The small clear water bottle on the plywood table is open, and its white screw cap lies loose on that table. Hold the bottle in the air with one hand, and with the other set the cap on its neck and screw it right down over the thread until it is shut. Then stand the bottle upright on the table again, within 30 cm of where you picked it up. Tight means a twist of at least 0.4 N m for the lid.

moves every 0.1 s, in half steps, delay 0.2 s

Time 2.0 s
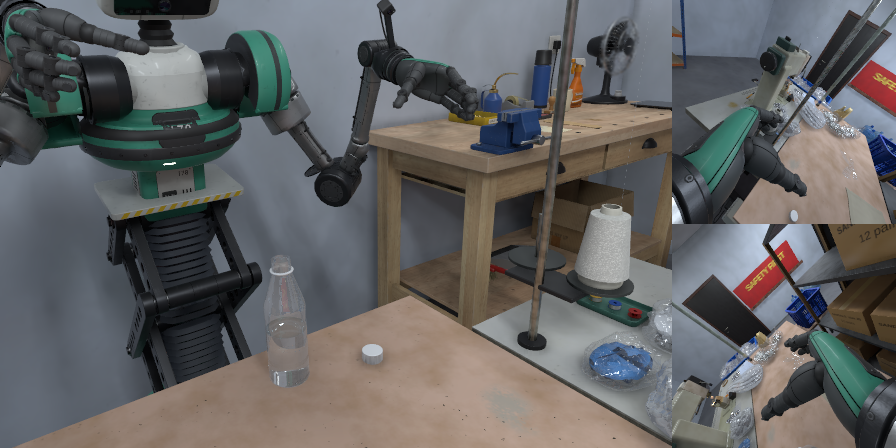C520 R443505389595526480479503402096t515488623i521606624m504606625r487607622l472604602e356564418 L543530463489544411401501513096t515512623i521394624m504394625r487393622l472396602e501585542

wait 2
Li501500500r500511501l500502501
Li502500500m501500500r500542494l502524507
Li502500500m502500500r502563467l506554496
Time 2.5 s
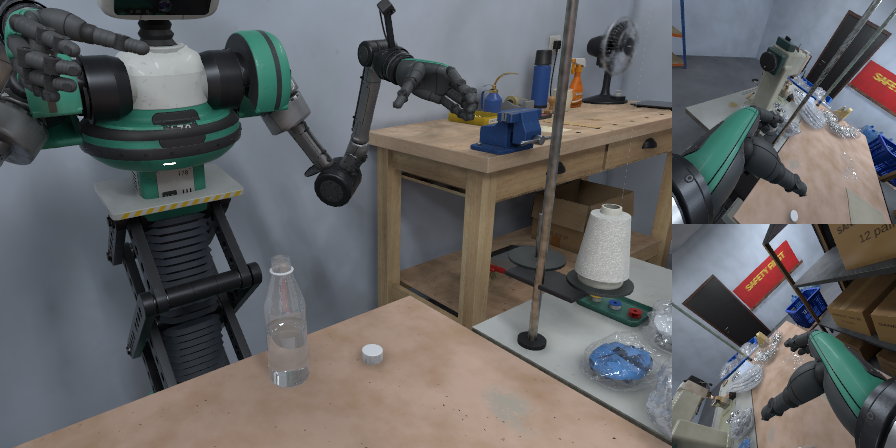C520 R443505389595526480479503402096t515488623i521606624m504606625r487607622l472604602e356564418 L543530463489544411401501513096t515512623i521394624m504394625r487396622l472396603e501585542

Lr503549448l507560468
Lr502521458l505537455
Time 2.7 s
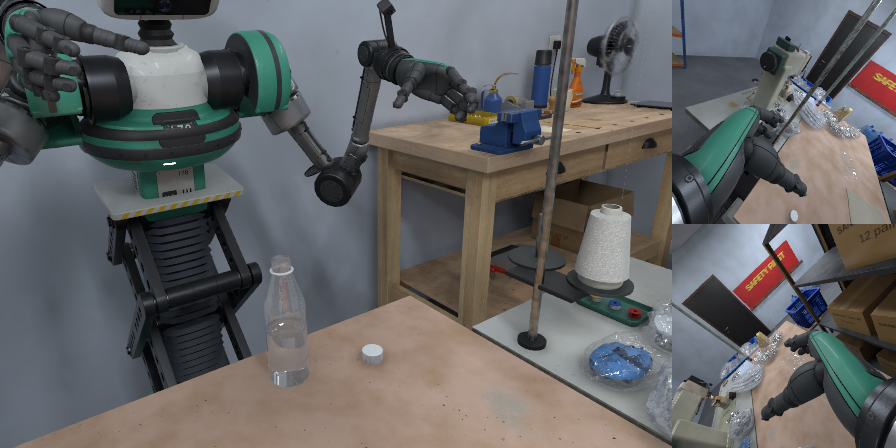C520 R443505389595526480479503402096t515488623i521606624m504606625r487607622l472604602e356564418 L543530463489544411401501513096t515512623i523395624m505394625r488440612l474425609e501585542

Ll501510466
hold
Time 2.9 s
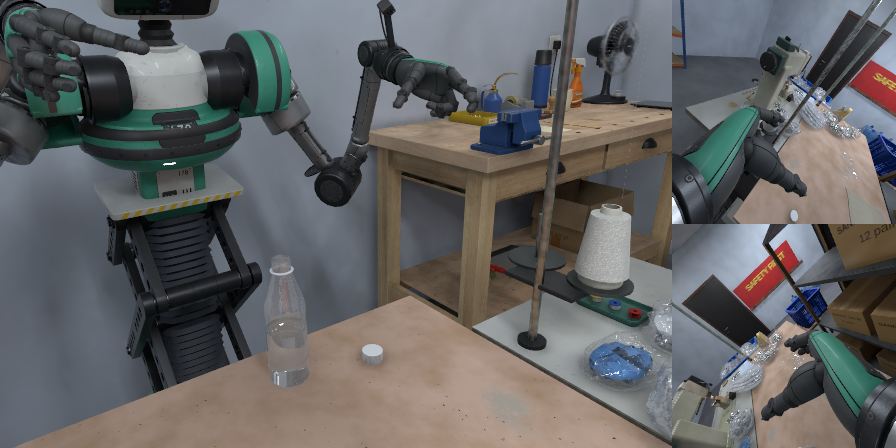C520 R443505389595526480479503402096t515488623i521606624m504606625r487607622l472604602e356564418 L543530463489544411401501513096t515512623i523395624m506394625r490460579l478460585e501585542

Li500502501r500499495l500499494
R502506500t500501500r500496500l500497502 L498506498502502498500t500494501i500509501m500506500
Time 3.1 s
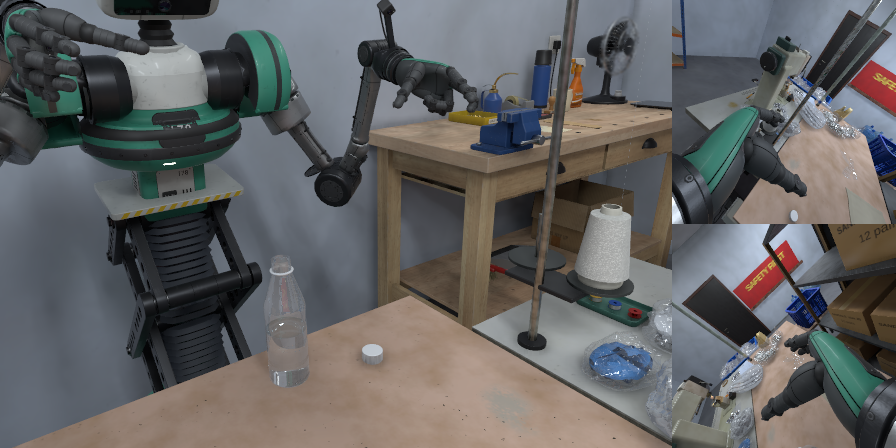C520 R443505389595526480479503402096t515488623i521606624m504606625r487607622l472604602e356564418 L543529463489544411401501513096t515512623i523394624m506394625r490461570l478462563e501585542

R506516501500498500500t500511503i500495502m500497501 L494514491505506495500t500489501i500514501m500512500l501499498
R514534501500496500500t500502501i500498501m500497500r500498500l500499501 L488528481508514491500t500488501i501512500m500512500
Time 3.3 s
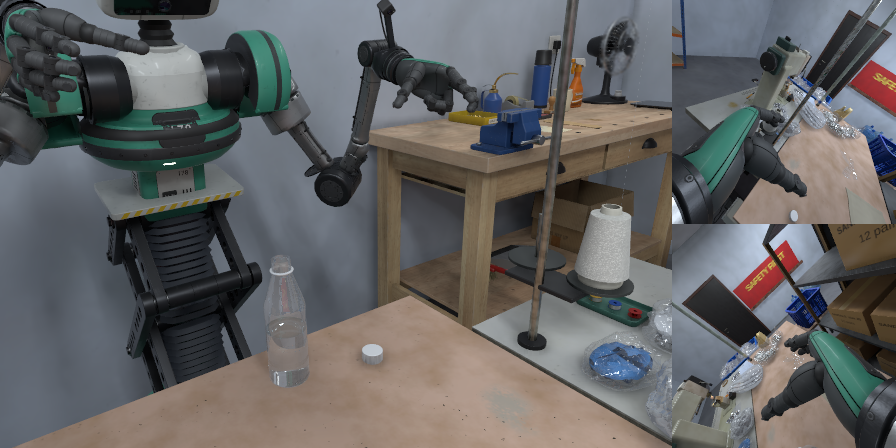C520 R443505389595526480479502402096t515488623i521606624m504606625r487605622l472604603e356564418 L543530463488545411401501514096t515511623i523398625m506395625r490460567l478462560e501585542

R523554499498496500500t500509502i500497501r500499500l500499500 L484544470511520486500t500487500i501510500m500512500
R527568499498494502500t500518503i500493502m500496500 L479556463516524483500t500488500i500510500m500512500
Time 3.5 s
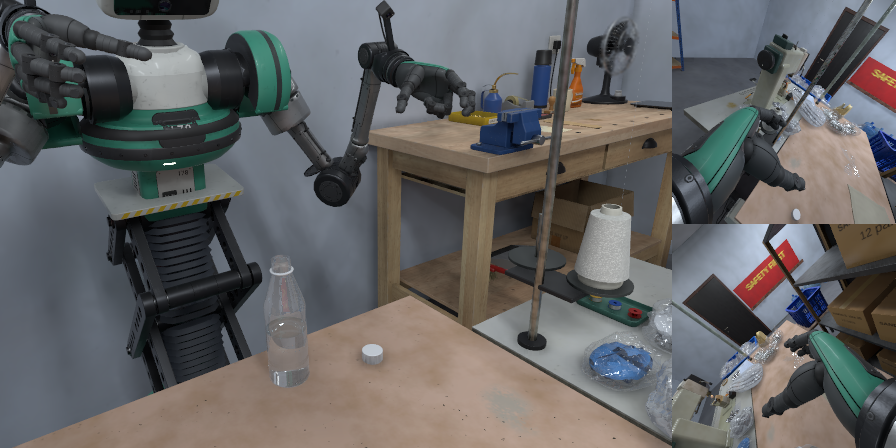C520 R444508389595526482480502402095t515494625i521603625m504604626r488603622l472602604e355566420 L541533461486548413402504518080t515502624i523408626m506405625r490459566l479461560e500586543

R529572500498494502500t500501500i499500500m500500499 L478562461518526481500t500494500i500504500m500510500
R529574500498494500500t500504500i500497500m500498500 L476562460516526481500t500495500i500504500m500505500
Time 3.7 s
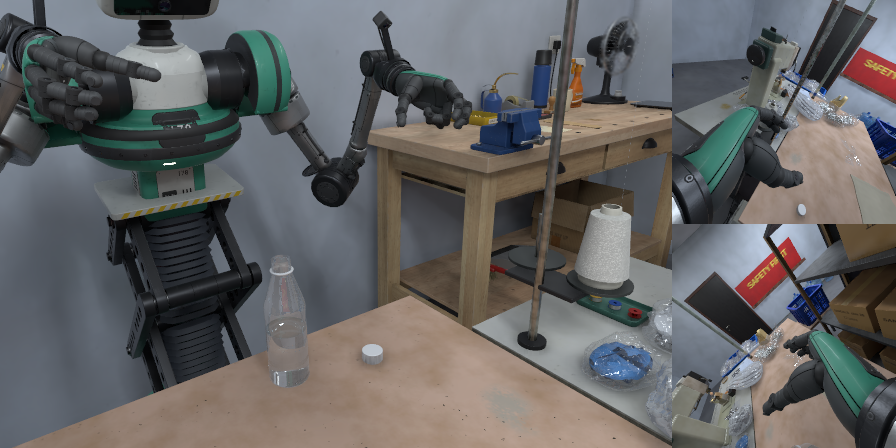C520 R447516389595526483483501402086t515500626i521600626m504603625r488602622l473599605e353570424 L539539457481554418404508527065t515494624i524414626m506412625r490459566l479461560e499586546

R528576504498492500500t500487497i500503499m500501500e475530540 L476562460516526481500t500495500
R525574509498492500500t500491498m500500501e473524539 L476562460519528479500t501486499i499507499m500505499r500500498l500500498
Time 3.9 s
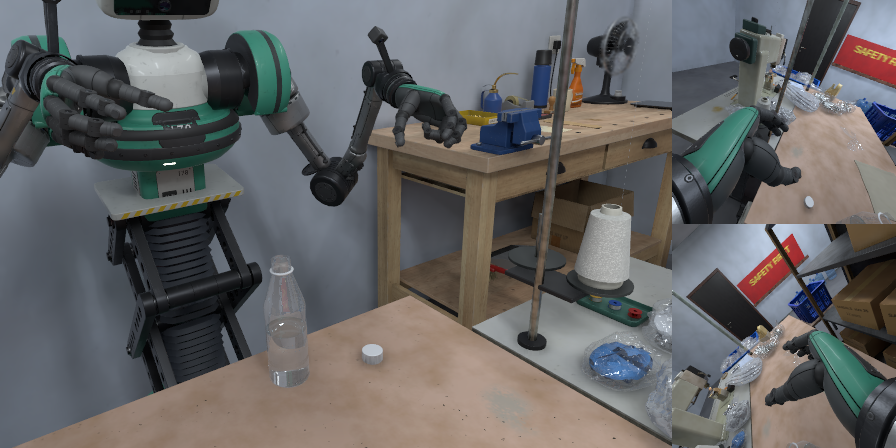C520 R450524389595526485485501401085t515501626i521599626m504602625r488602622l473598606e351574429 L537546453478561424408513537059t515491624i524416626m506417625r490459566l479461560e498586548

R519574514498494502500m500501500 L476562458519528479500t500499500i500501500m500501500r500501500l500501500
R516574520498494502500m500499500 L476562458516528481500r500500501l500500501
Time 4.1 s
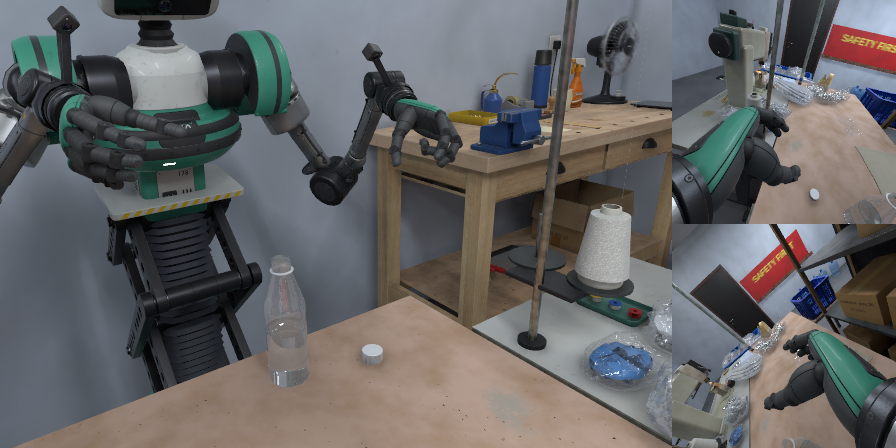C520 R453530389596526488487500401089t515497625i521600626m504602625r488602622l473598606e350576431 L535552450476566429412516545055t515488624i524418626m506417625r490459566l479461559e498586549

R514576523498492500500 L474562458516526481500r500500501l500500501
R514576523498492500500 L474562458518526481500i500499500
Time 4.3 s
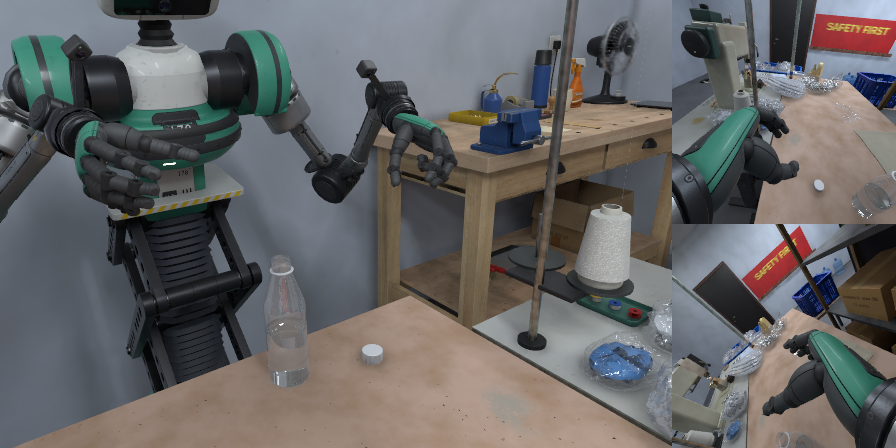C520 R455538391596526489489499401094t515493624i521602625m504602626r488602622l473598606e347578435 L532559445474573437419519555049t515484624i523420625m506419625r490460565l479461559e500585550

R512576523498494502500e477514542 L474562458518526481500
R513576525498492502500 L474562458518528481500
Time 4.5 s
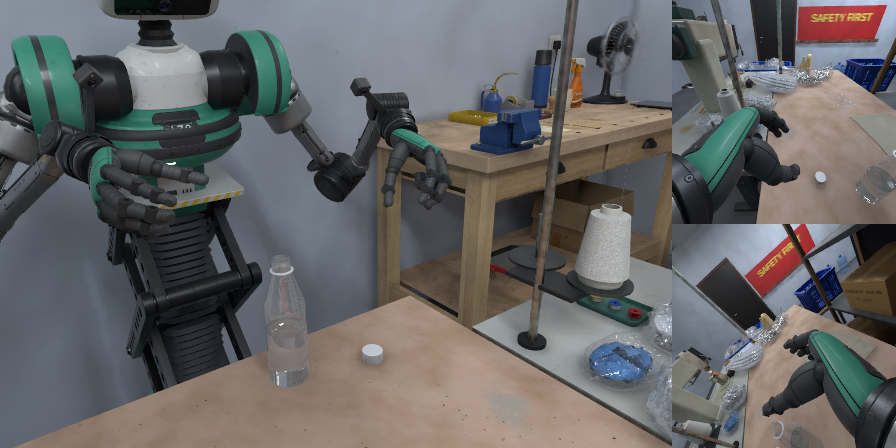C520 R456546394596526492493498400094t515492624i521602625m504602626r488602622l473598606e344581441 L529566441473579444426520564054t515488624i524419626m506418625r490460566l479461560e501584549

R513574525498492500500 L474562458517528479500
R514574523498492500500 L474562460517526479500
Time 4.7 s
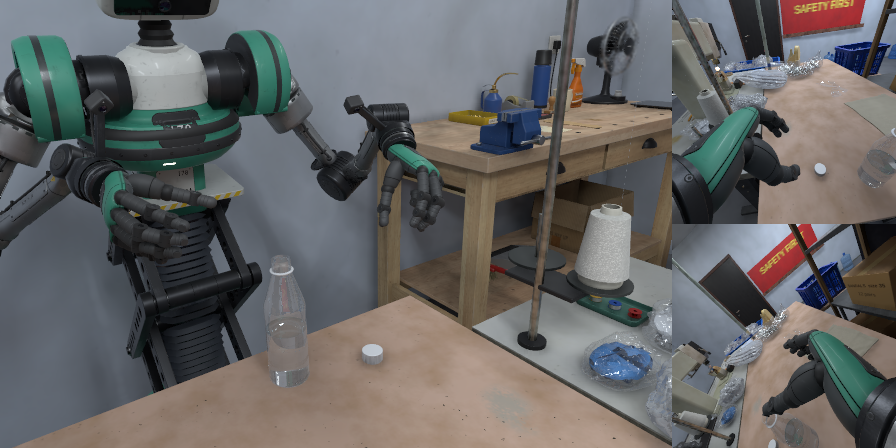C520 R457554396596527494495497400094t515492624i521602625m504601626r488602622l473598606e342583445 L527573437473584453434520573054t515488624i524419626m506418625r490460566l478461560e503583548

R514574523498492502500 L472562459516526481500
R514574523500494502500e495510534 L472562457518528481500
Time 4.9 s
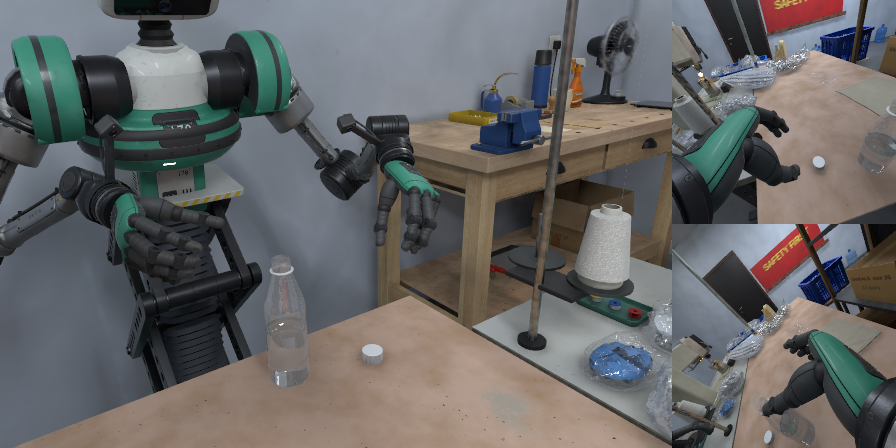C520 R459564399596526498499496400094t515492624i521602625m504601626r488602622l473598606e340585452 L523582432477590464446519582054t515488624i524419626m506418625r490460566l478461560e506582544

R514574523500494500500e497510532 L472562457518528481500
R516572522498494500500 L472560457516526481500
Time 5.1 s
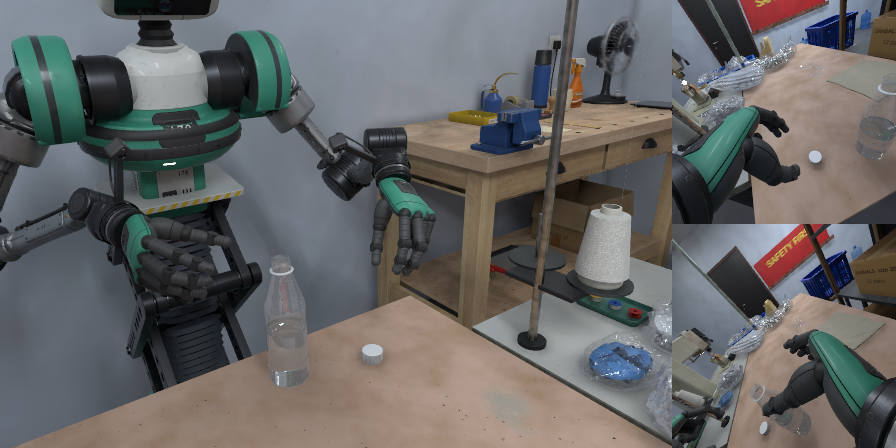C520 R461572402596527500501495400094t515492624i521602625m504601626r488602622l473598606e339586456 L521589427480594473456516589054t515488624i524419626m506418625r490460566l478461560e507581539

R519568518498494500500 L474558460514524481500
R520554512 L478546469512520484500
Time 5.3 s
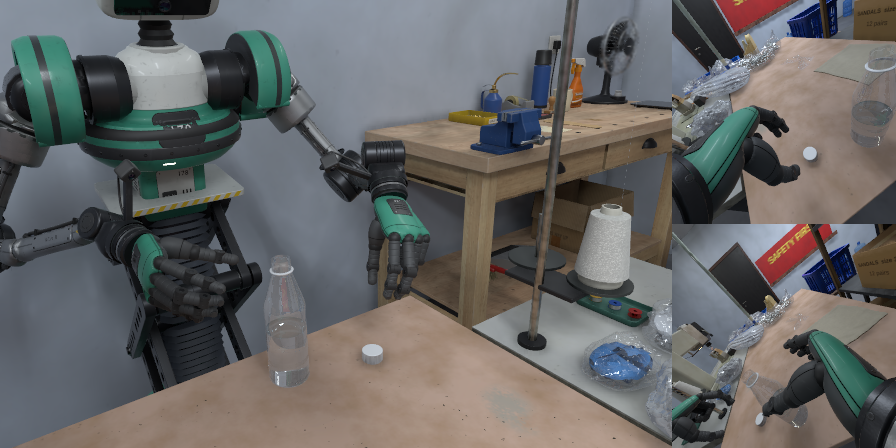C520 R463580404596527502504495400094t515492624i521602625m504601626r488602622l473598606e339588460 L518597423484597481467513593054t515488624i524419626m506418625r490460566l478461560e507580534

R517536506500498502500 L486532479508514489500
R510520502 L492518488505508495500
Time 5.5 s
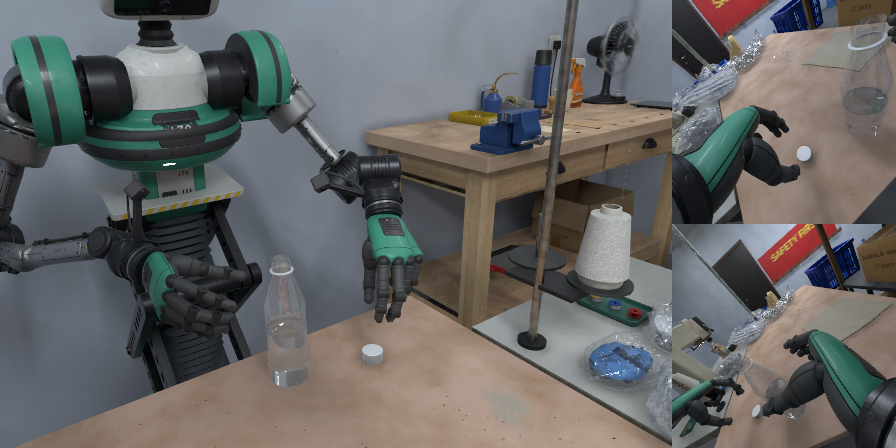C520 R464586405596527503505494400094t515492624i521602625m504601626r488602622l473598606e340588461 L516601420488598486473510596054t515488624i524419626m506418625r490460566l478461560e507580532

R504506501
hold
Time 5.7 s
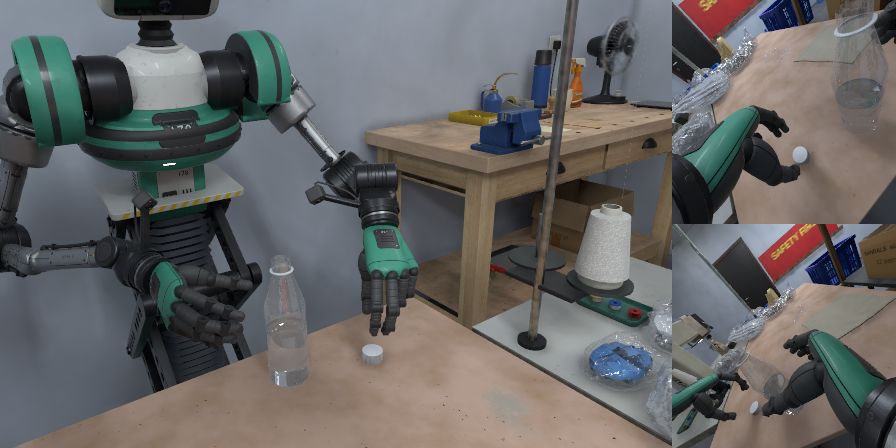C520 R466589406596528504506494400094t515492624i521602625m504601626r488602622l473598606e343590463 L515605418490599490478508597054t515488624i524419626m506418625r490460566l478461560e507580528

hold
hold
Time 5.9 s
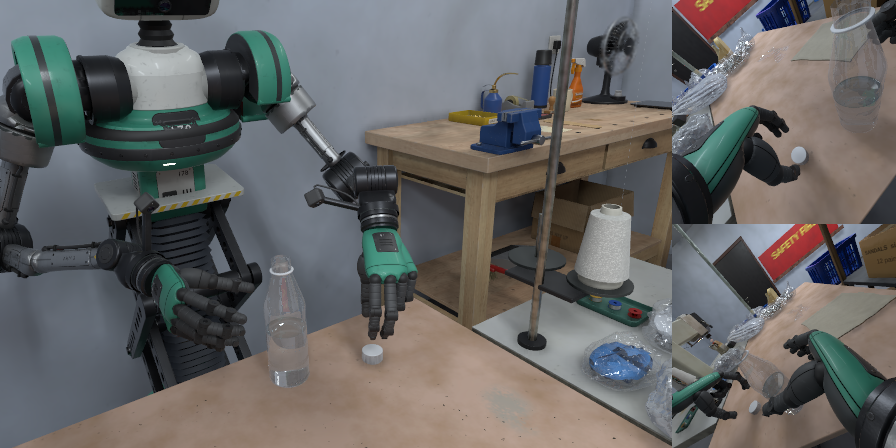C520 R466589406596528504506494400094t515492624i521602625m504601626r488602622l473598606e343590463 L515605418491599490479508597054t515488624i524419626m506418625r490460566l478461560e507580528

hold
R512504500501500496500t500504500i500497500m500497500r500497500l499500500 L498506500503504496500t500499500
R529508500500500492500t500505501i500498501m500499500r500496500 L498514498505508495500t500494500i500503500m500503500r500500499
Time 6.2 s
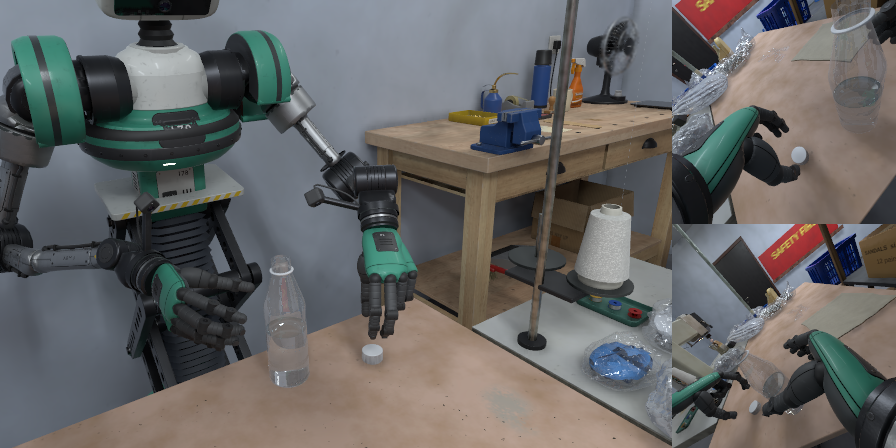C520 R466589406596528504506494400094t515492624i521602625m504601626r488602622l473598606e343590463 L515605418490599490479508597054t515488624i524419626m506418625r490460566l478461560e507580528

R551516498500500488500t500516502i500492501m500496500 L498526498508512491500t500498500i500502500m500502500r500500499
R570522498499500484500t500501500i500499500m500499500r500498500l500502499 L496536497511516488500t500494500i500503500m500503500
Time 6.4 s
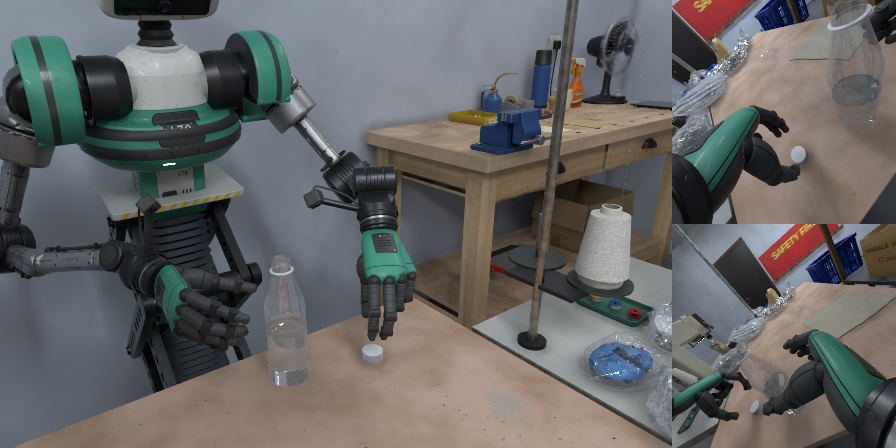C520 R469590406597525504505494400089t515496625i521600626m504600626r488600622l472596607e346592465 L515606418492599492481507598052t515487624i524419626m506419625r490460566l478461560e507579527

R576522499499500484500t500509501i500496501m500497500 L496536497511516488500t500501500i500501500m501500500r500500501
R573518503501500486500t500495499i500503499r500498500l500497501 L496532497508512491500t500498500i500503500m501503500
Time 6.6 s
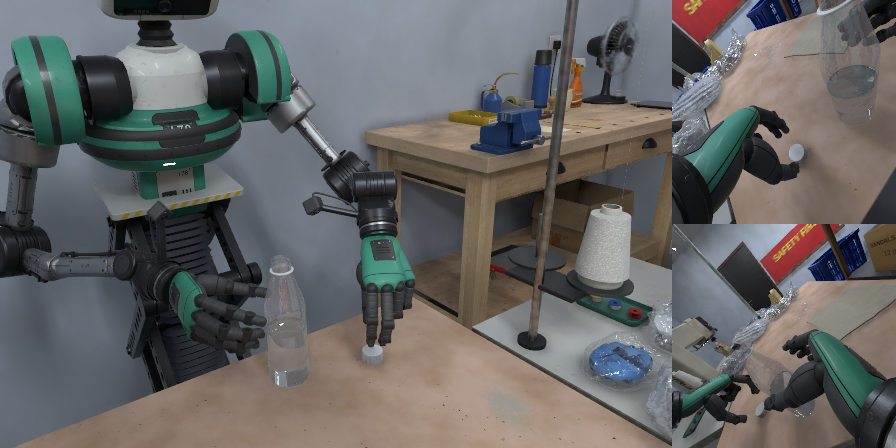C520 R474592405598521504505494400079t515503626i521595627m504598625r488599622l472596607e350593466 L515609418495600495486504599049t515485624i524421626m506420625r490460565l478461560e507579527

R560510504t500501499i500496499m500493500r500493500l500495502 L496528499t500498500i500502500m500502500
R548504506501500496500t500505499i500493499m500488500r500488500l500494502 L498522502t501489498i500505499m500505499r500500498l500500498
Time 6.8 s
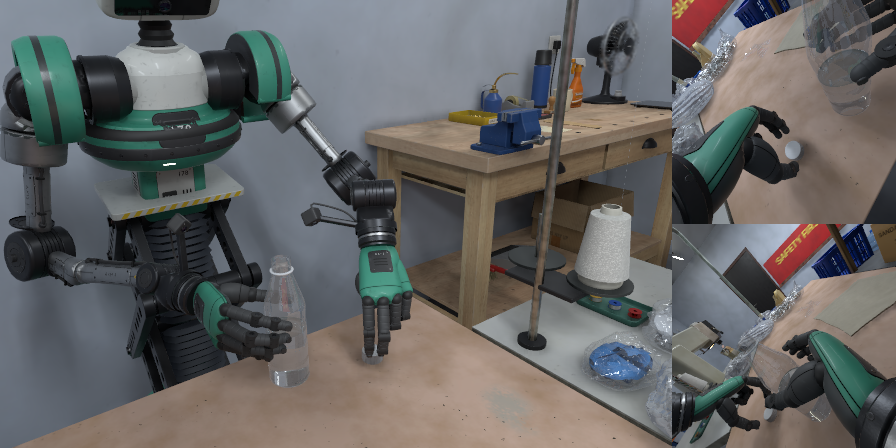C520 R482594405599515504505494400078t515503626i521596627m504597625r488598622l473596607e359595469 L515613418499600499491501600047t515484624i524421626m506421625r490460566l478461560e508579525

R532500505t500508499i500491499m500489500r500490500l499496501 L500514502t500498500i500502500m500501500r500500499l501500500
R520500504t500502500i500497500m500495500r500495500l499498500 L500510500t500502500m500501500
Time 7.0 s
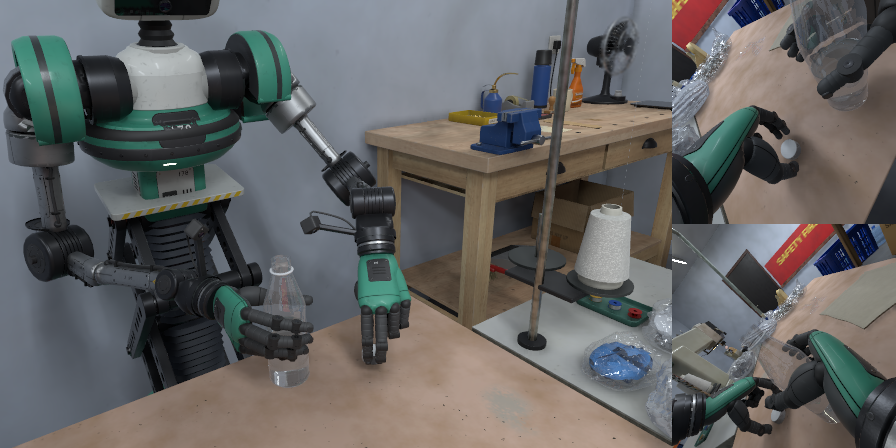C520 R490595406599512504505494400073t515504625i521592626m504591626r488591622l473589609e369597472 L514616418500600500493500600041t515480624i524424625m506424625r490460566l478461559e507579525

R510498502t500497500i500496500m500498500r500498500l499504499 Lr500500501l500500501
Rt501512499i500494500m500497499r500496500
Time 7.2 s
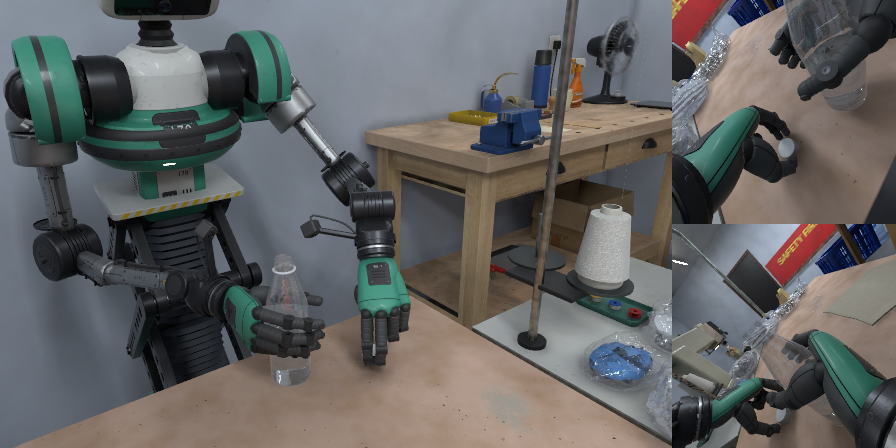C520 R492595406599512504505494400064t515508625i521588625m504585626r488586622l473584610e372597472 L514617418500600500493500600039t515480624i524425625m506424625r490460565l479461559e507579525

Rt502528497i500486500m500493499l499504499
Rt503539491i500482498m500490498 Lt500498500i500503500m500502500
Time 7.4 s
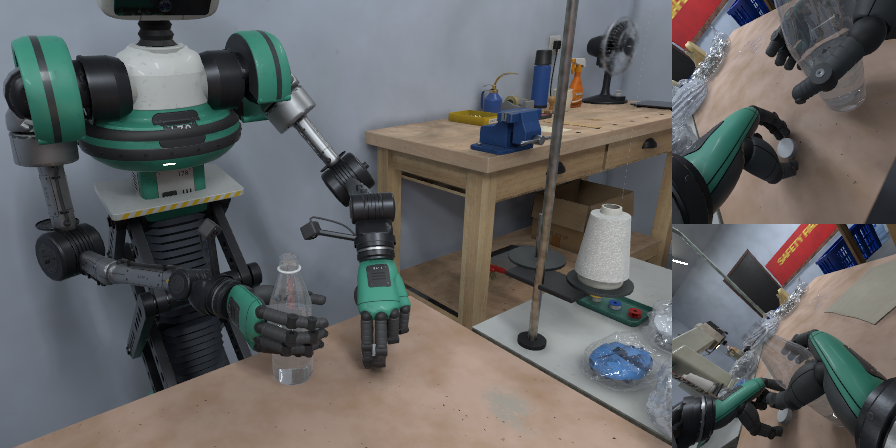C520 R492595406599512504505494400065t515506625i521586626m504585625r488585622l473587610e372597472 L514618418500600500493500600041t515481624i524425626m506425625r490460566l479461559e507579525

Rt502530491i500484498m500492499l500499500 Lt500492500i500506500m500508500
Rt502528489i500479495m500485498r500498500l501497501 Lt500490500i500506500m500510500
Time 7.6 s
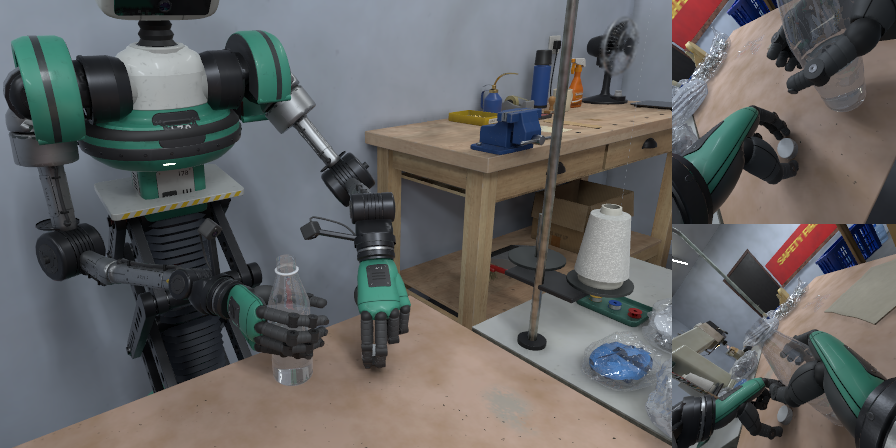C520 R492595406599512504505494400039t517525623i521577626m504580625r488582622l472590609e372597472 L514618418500600500493500600041t515482624i524425626m506425625r490460566l478461560e507579525

Rt500522492i499480495m500486498r500492500l501495501 Lt500496500i500506500m500505500
Rt500518494i499485496r500487500l500495501 Lt500502500i500502500m500501500
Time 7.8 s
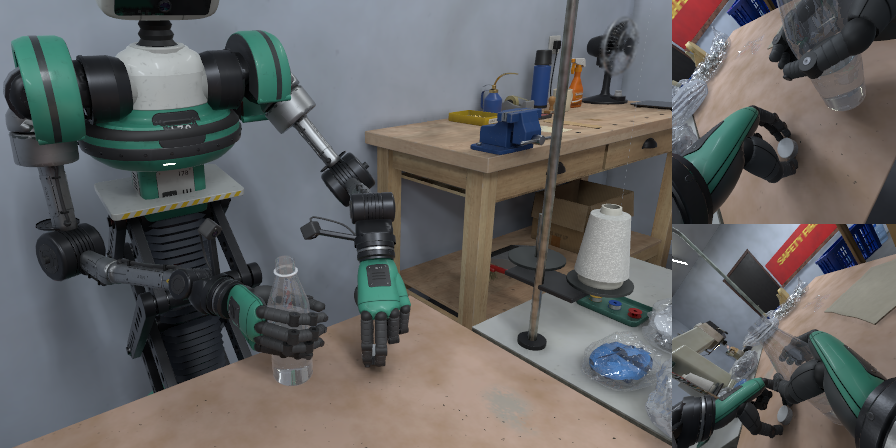C520 R492595406599512504505494400022t518535620i521571624m504574624r488582622l472589609e372597472 L514618418500600500493500600032t515477624i524429626m506430625r490460566l478461560e507579525

Rt500511497i500495500m500498500r500488500l500497501 Lt501487497i499507498m500507497r500500499l501500499
Rt501513497 Lt502472491i498513496m499513495r500500497l501500497
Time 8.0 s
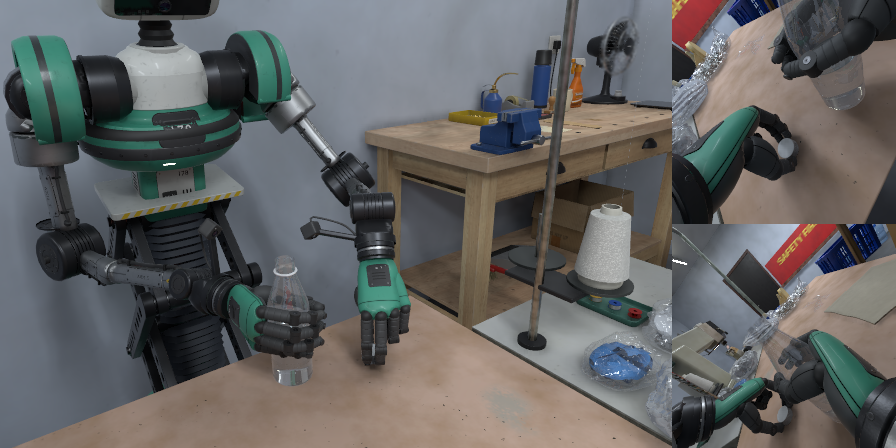C520 R492595406599512504505495400013t517536620i520564622m504562622r488574622l473585610e372597472 L514617418500600500493500600029t515476624i524432626m506432626r490460566l478461560e507579525

Rt501513496r500498500 Lt503469489i498514495m499514494
Rt501515495i500493499l501500500 Lt501479493i499510497m500510496r500500497l501500497
